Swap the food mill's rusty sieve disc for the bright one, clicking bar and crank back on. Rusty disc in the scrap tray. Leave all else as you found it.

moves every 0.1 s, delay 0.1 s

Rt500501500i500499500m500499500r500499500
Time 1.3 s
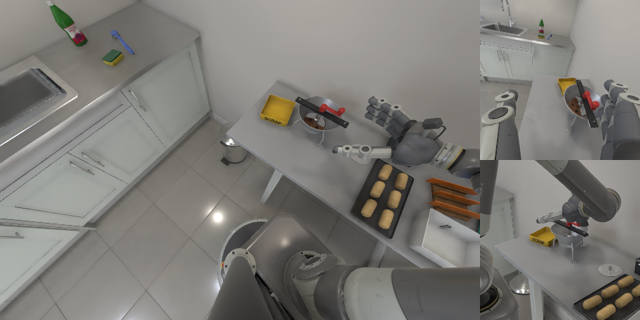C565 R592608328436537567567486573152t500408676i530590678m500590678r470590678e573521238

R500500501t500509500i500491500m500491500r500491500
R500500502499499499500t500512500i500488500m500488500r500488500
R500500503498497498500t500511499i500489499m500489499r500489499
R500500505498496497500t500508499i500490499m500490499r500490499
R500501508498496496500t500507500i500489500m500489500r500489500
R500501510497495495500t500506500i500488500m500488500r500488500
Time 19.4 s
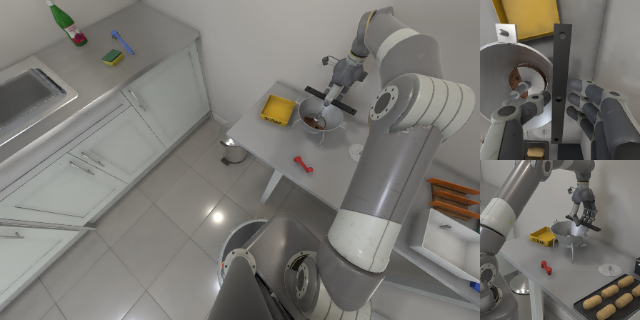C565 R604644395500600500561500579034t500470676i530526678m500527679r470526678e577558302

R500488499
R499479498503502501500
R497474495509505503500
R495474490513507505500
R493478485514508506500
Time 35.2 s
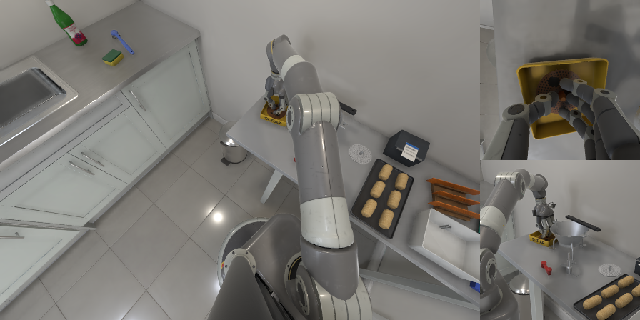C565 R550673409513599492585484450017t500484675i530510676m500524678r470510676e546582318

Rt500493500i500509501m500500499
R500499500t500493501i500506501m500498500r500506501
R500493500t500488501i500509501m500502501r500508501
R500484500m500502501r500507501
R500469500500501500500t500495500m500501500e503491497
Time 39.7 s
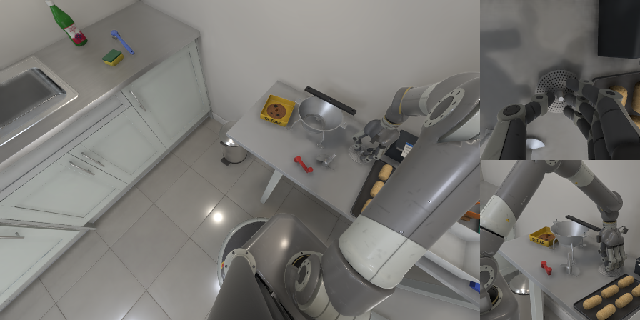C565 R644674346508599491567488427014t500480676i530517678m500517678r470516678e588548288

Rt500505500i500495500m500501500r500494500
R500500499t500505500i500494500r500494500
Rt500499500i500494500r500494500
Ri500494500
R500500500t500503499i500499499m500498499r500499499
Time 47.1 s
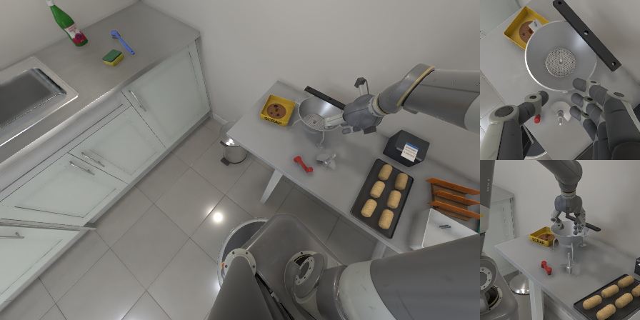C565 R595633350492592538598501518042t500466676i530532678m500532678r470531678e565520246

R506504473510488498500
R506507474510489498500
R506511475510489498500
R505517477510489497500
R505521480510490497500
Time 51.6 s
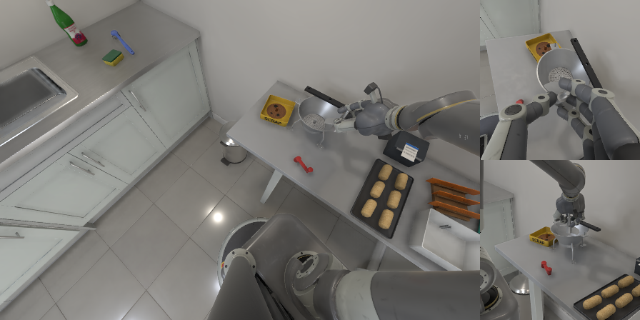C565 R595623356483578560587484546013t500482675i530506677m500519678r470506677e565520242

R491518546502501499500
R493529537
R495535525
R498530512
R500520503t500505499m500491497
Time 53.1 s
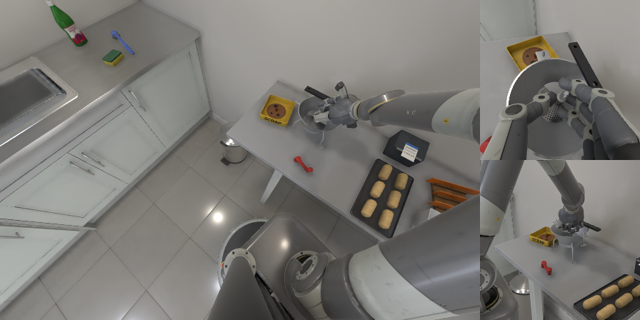C565 R591645376481576563587484546013t500482676i530506677m500519678r470506677e582528261

R500508500
R500506500
R500503499
hold
hold
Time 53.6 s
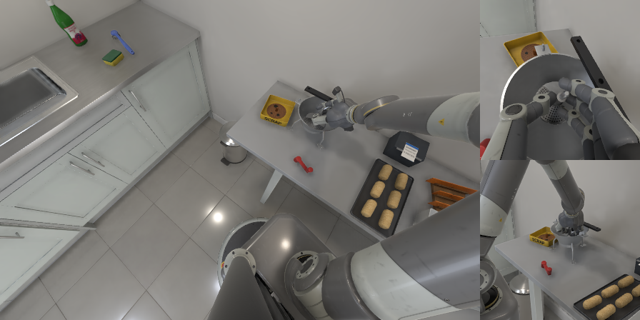C565 R591649376481576563587484546013t500482676i530506677m500519678r470506677e585530262

hold
R500500500500500501500t500504499i500499500m500492498r500499500
R500499500t500501499m500497499r500499500
Rt500499500i500501500m500501500r500501500
Rt500498500i500503500m500502500r500503500
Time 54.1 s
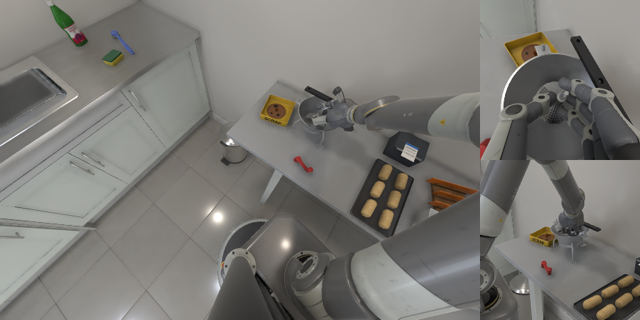C565 R591649376481576563587484546014t500481676i530505677m500519679r470505677e585530262

Rt500497500i500505500m500503500r500505500
Rt500496500i500505500m500504500r500505500
Rt500493500i500514501m500506499r500514501
Rt500496500i500513501m500502499r500513501
Rr500511501
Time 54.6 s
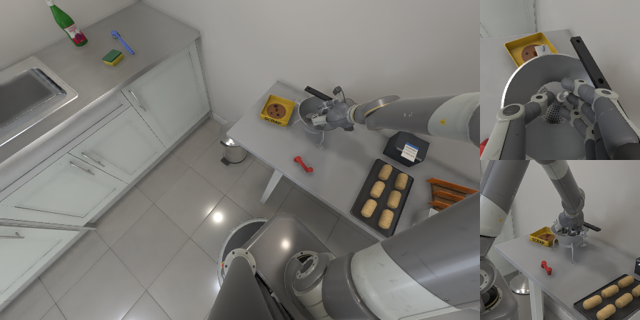C565 R591649376481576563587484546026t500476676i530516677m500525678r470515677e585530262

R500499500t500497500i500507501m500501500r500508501
R500493500t500490500i500512501m500508500r500512501
R500485500
R500473500
R500465500499499499500m500503500
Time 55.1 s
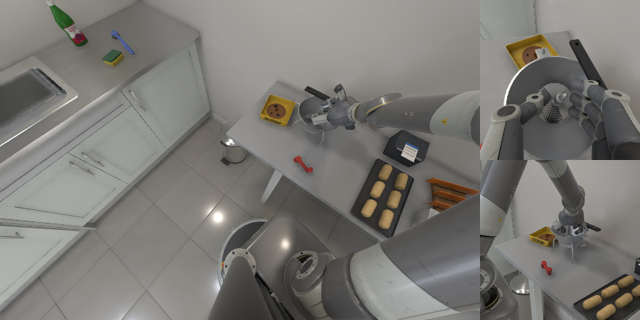C565 R591644376481575563587484546041t500467676i530531678m500531678r470531678e581528260

R501466503495497497500
R502473506491496494500
R505481510489495493500
R508486513487494492500
R511492516486493492500
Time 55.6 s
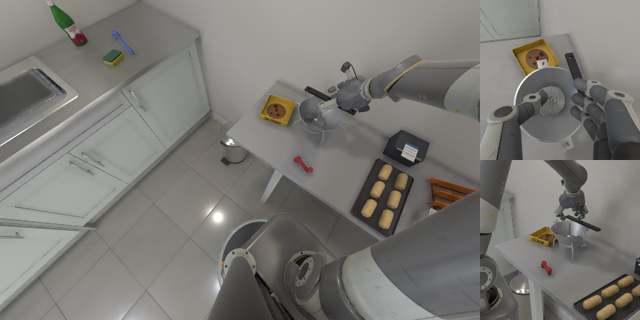C565 R592629379484585551582483554045t500465676i530533678m500533678r470533678e573527263

R511497517486493492500
R511500517486493492500
R510501517486493492500
R510504517486493493500
R510507517486492494500
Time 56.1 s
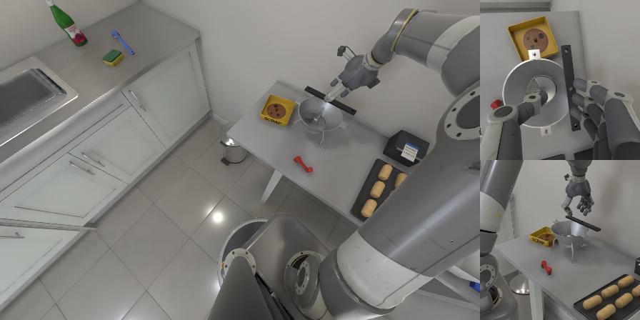C565 R598628387491596527573488567045t500465676i530533678m500533678r470533678e574535278

R510510516486492494500
R510512516487493495500
R507513512490495496500
R504513507494497498500
R502508502498498499500
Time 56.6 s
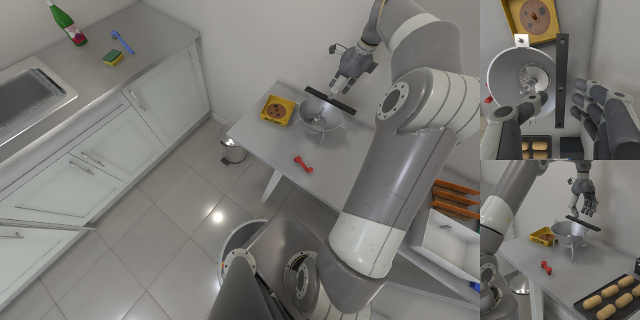C565 R603634395500600501562500578045t500465676i530533678m500533678r470533678e576556300

hold
hold
hold
R499505500t500502500i500497500m500498500r500497500
R499510500t500505500i500494500m500495500r500494500
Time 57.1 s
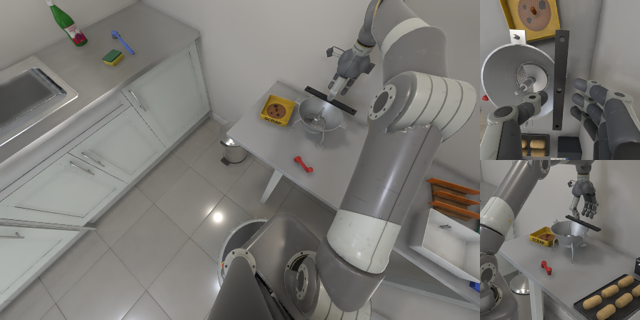C565 R604636395500600500561500579045t500465676i530533678m500533678r470533678e576556301

R500514500
R500516500t500505500i500494500m500495500r500494500
R500515499t500505500i500494500m500495500r500494500
R500510499t500505500i500494500m500495500r500494500
R500504500t500505500i500494500m500495500r500494500
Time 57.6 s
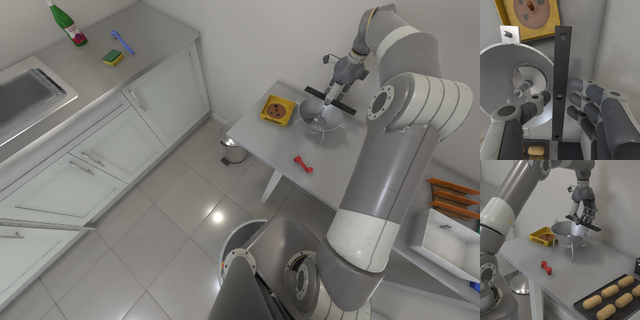C565 R603643395500600500561500579031t500472676i530524678m500526678r470524678e576557302

R500501500t500505500i500494500m500495500r500494500
Rt500501500i500494499m500495500r500494499
Rt500499500i500499499m500495500r500499499
Rm500495500
Rt500501500i500499500m500501500r500499500
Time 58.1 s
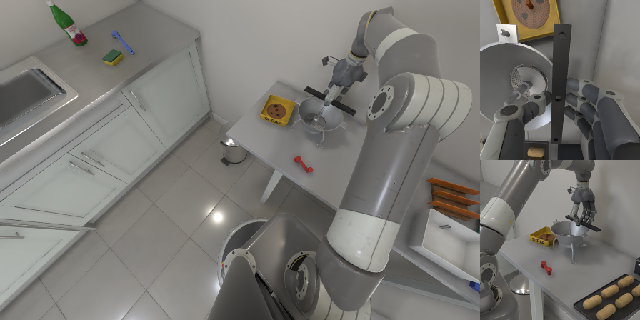C565 R603644395500600500561500579023t500473676i530520678m500519678r470520678e576557302

Rt500511497i500494499m500497499r500494499
Rt500520493i500489497m500492497r500489497
R501499500t500525490i500486495m500487495r500486495
R501494500
R500488499i500486495r500486495
R497478495
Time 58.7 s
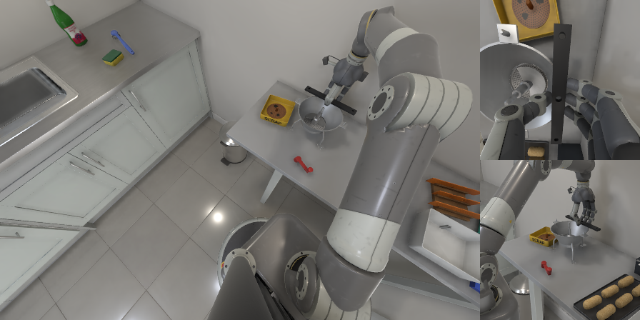C565 R603642395500600500561500579020t500475676i530519678m500519678r470518678e576557301

R492472490
R485473481
R478479472
R476490469
R479501472
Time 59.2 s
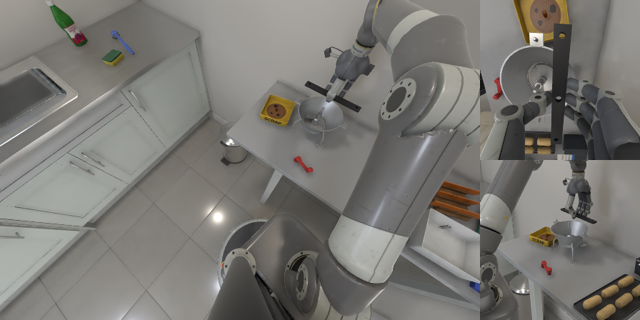C565 R596630385500600501561499579020t500475676i530518678m500518678r470518678e570542289

R487508482
R494510492
R497507498
hold
hold
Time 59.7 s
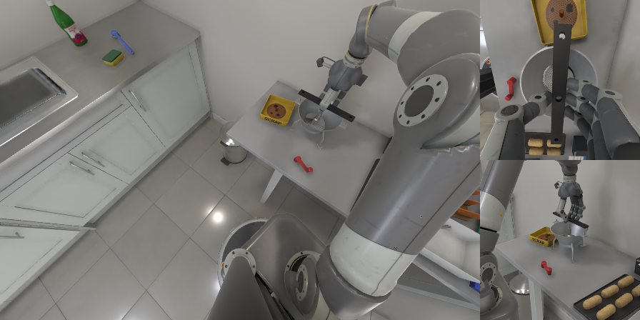C565 R591634379500600500561500579020t500475676i530518678m500518678r470518678e569539285

hold
R501505500
R500510500
R500513500
R500513500
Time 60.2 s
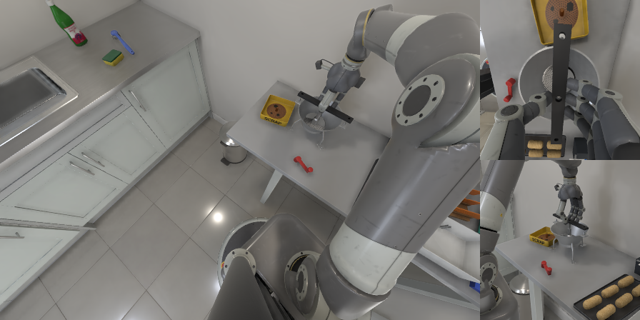C565 R591637379500600500561500579020t500475676i530518678m500518678r470518678e569539286

R500513500500499500500
R500512500
R500511500
R500510500
R500509500
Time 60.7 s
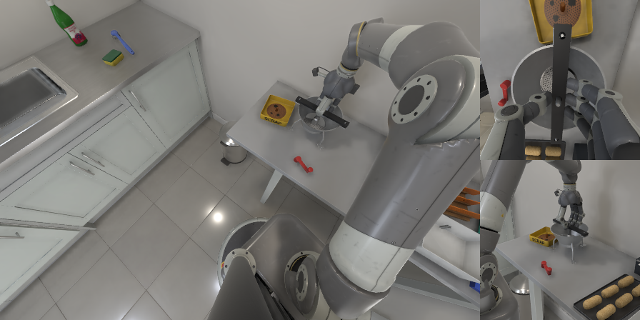C565 R591644379500600500561500579020t500475676i530518678m500518678r470518678e570541288

R500510500
R500513500
R500514499
R500515499
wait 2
R500517499
R500519499
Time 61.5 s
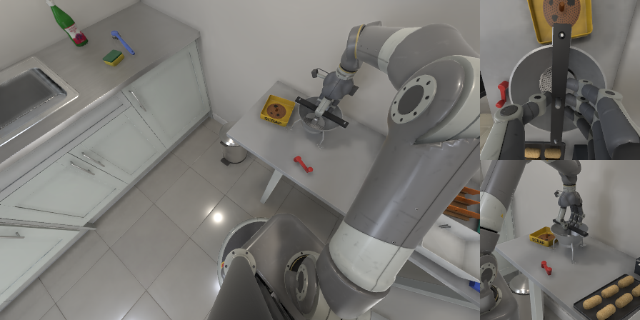C565 R591644380500600501561499579019t500475675i530518678m500518677r470517678e570541289

hold
hold
R500512499
R500507499
R500502499
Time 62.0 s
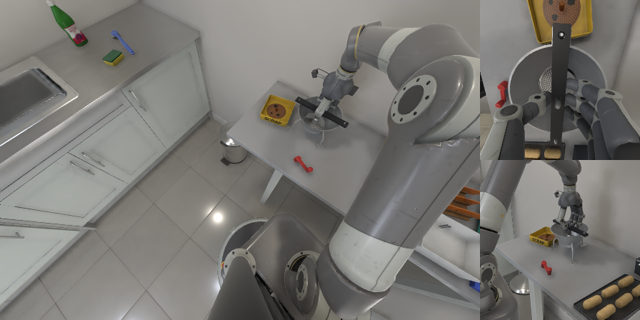C565 R591644379500600501561499580020t500474675i530517677m500517677r470517677e570541289

R500498499
R500498499
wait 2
Rt500513496i500493498m500494498r500493498
R500499500t500499500i500499500m500499500r500499500
Rt500499500i500501500m500501500r500501500
Rt500498500i500503500m500503500r500503500
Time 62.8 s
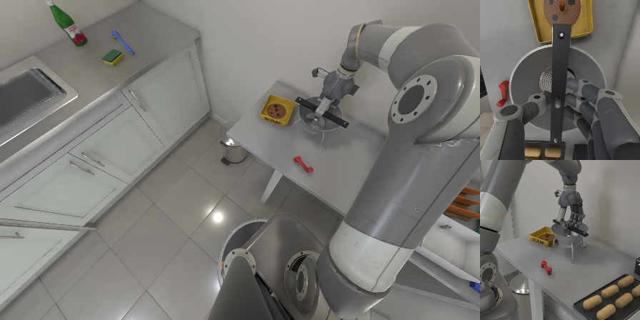C565 R591644379500600500561500579023t500472676i530519678m500519678r470518678e570541288

R499500499t500497500i500504500m500504500r500504500
Rt500496500i500508500m500507500r500509500
Rm500506500r500507500
Rt500500499
R501498500t500497500i500507500m500507501r500506500
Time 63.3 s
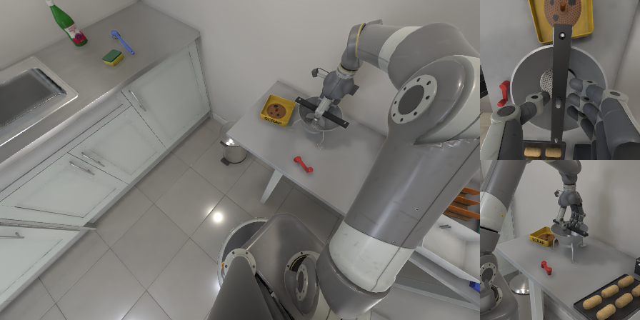C565 R591644379500600500561500579034t500469676i530527678m500526678r470527678e570541288

R501491500t500496500i500506500m500507501r500506500
R500482499m500506500
R498472497
R495469490501498501500
R489474477502496502500
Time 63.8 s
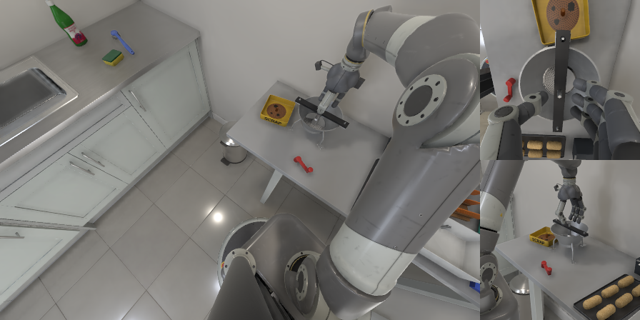C565 R590634378500600501560500580044t500465676i530533678m500533678r470533678e569539286

R483483465503495502500
R479493457504494503500
R478504454505494503500
R479512455505493503500
R479519457505493503500
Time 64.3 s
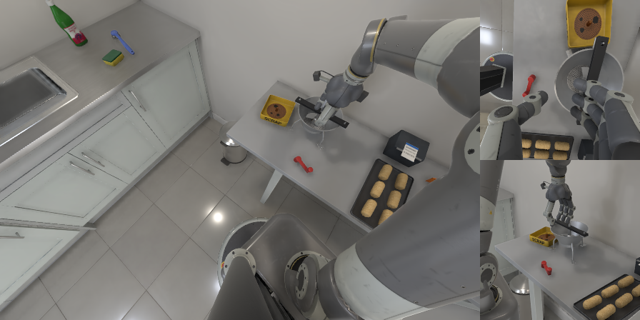C565 R579631355494599510550495586045t500465676i530533678m500533678r470533678e563524259

R480527461505493503500
R484534465505493503500
R487540472504493503500
R490543478504494503500
R493543486504495502500
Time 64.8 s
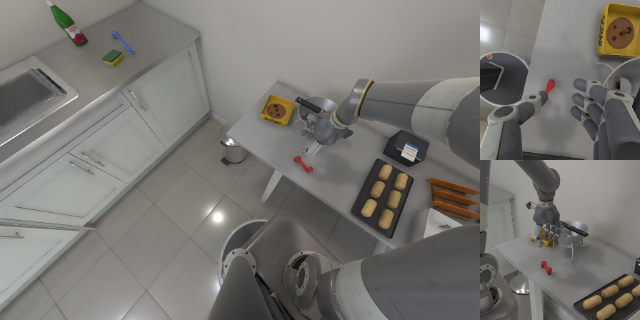C565 R570651337487598518539488591045t500465676i530533678m500533678r470533678e561521250

R497538491503497501500
R498528496501498501500
R499516499
R500506500
hold
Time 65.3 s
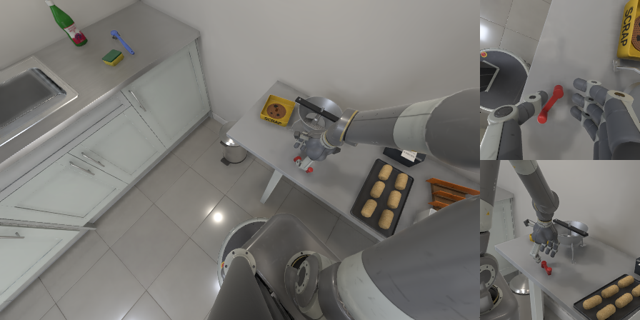C565 R569664335485597520536487592045t500465676i530533678m500533678r470533678e565523257

hold
R501505501500500499500t500505500i500495500m500495500r500494500
R501511501
R501517501500500499500t500505500i500495500
R501520501t500505500i500495500m500495500r500494500
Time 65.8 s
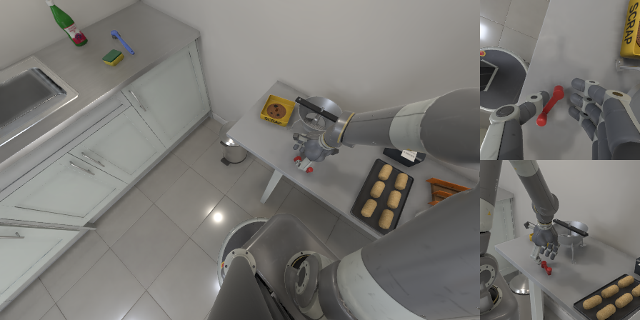C565 R569668335487597520535486592036t500469676i530528678m500529678r470528678e566525260

R500517500t500505500i500495500r500494500
R500511500t500505500i500495500m500495500r500494500
R500505500t500505500i500495500m500495500r500494500
Rt500505500i500495500r500494500
Rt500505500i500495500m500495500r500494500
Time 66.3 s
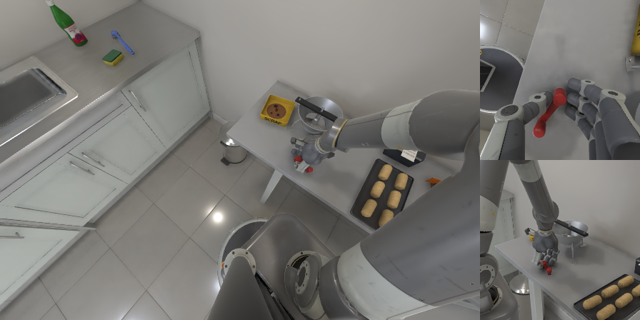C565 R569674335487597520535486592023t500476676i530521678m500523678r470519678e568527264

Rt500500499i500495500m500501500r500494500
Rt500499500i500495500r500494500
Ri500495500r500494500
Ri500494500m500499500r500494500
Ri500494500r500494500
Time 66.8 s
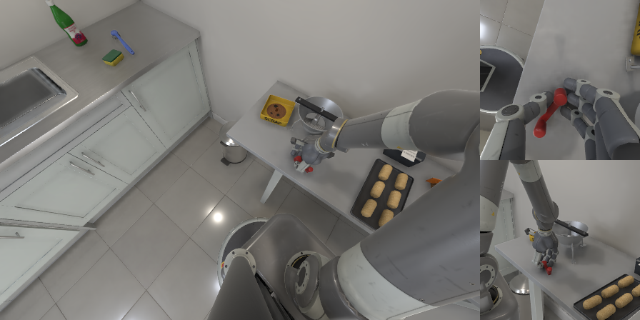C565 R569674335487597520535486592025t500476676i530514678m500524678r470510679e568527264

Ri500494500
Rt500502499i500499499r500499499
Rt500507498i500498498m500496499r500497498
Rt500511496i500496498m500494498r500495498
Rt500513496i500495498m500492498r500494498
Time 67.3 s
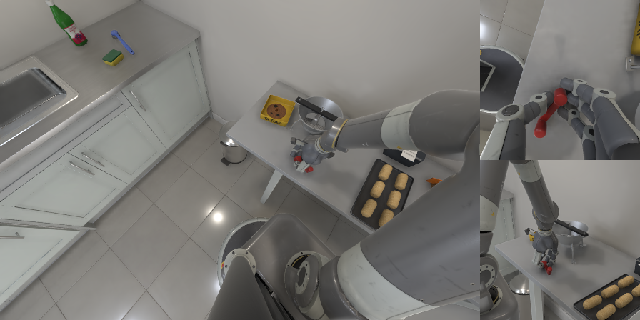C565 R569674335487597520536486592021t500479675i530508677m500523678r470505677e568527264

Rt500511496m500491497
Rm500490497
Rt500509497m500488497
R500499500t500511496i500498499m500487496r500495498
R500492500t500515494i500496499m500485495r500493497
R500483500500499499500
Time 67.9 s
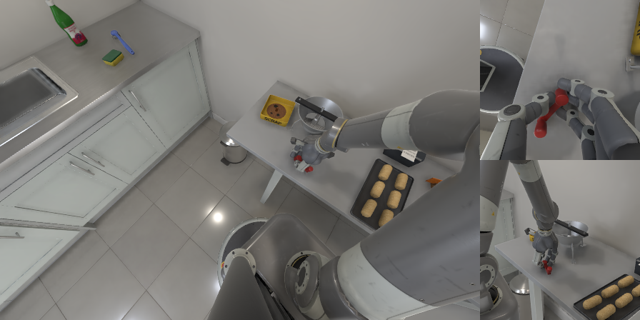C565 R569672335487597520536486592020t500481675i530503675m500524679r470503677e568526263

R500470500499498498500t500515494i500497499m500484495
R500459502498497496500t500515494
R503451508498496495500
R506449514497495494500
R511453523497494494500
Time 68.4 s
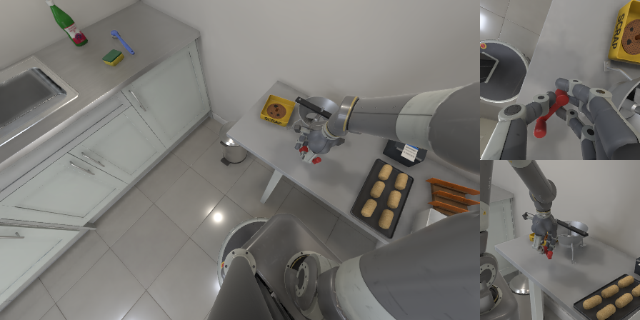C565 R571650339493598517528486595019t500482675i530500674m500524679r470502677e560521251

R514458531497494493500
R518464537496494493500
R520469541496494493500
R522477544497494494500
R522482546497494494500
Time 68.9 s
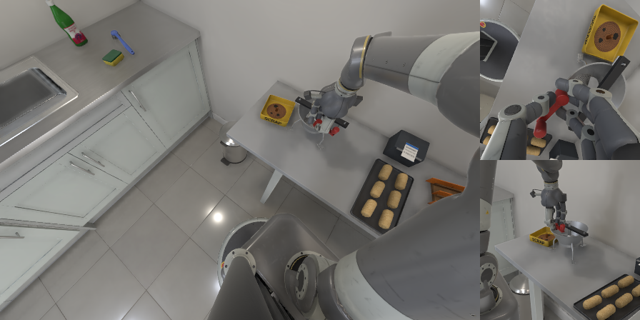C565 R581631359504599510515489598019t500482675i530500674m500524679r470502677e563525262

R522490545498495495500m500483494
R520497542499496496500
R515504529499498497500
R509507517
R503505507
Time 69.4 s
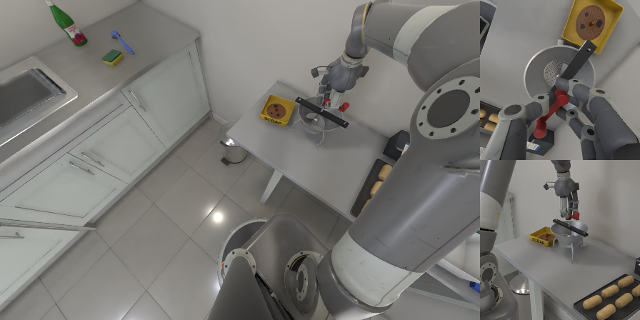C565 R590630378509599507509492599019t500482675i530500674m500524679r470502677e567534279

hold
hold
hold
R500503498502496500500
R500506497503493500500
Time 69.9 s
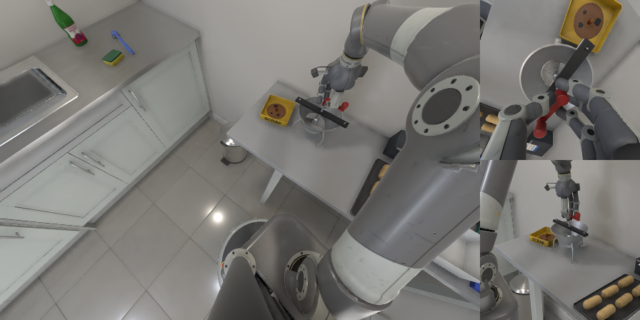C565 R590631378509599509507491599019t500482675i530500674m500524679r470502677e567534278

R500508496502494501500
R500510498501496501500
R500512499501498500500
R500511500
R500509500
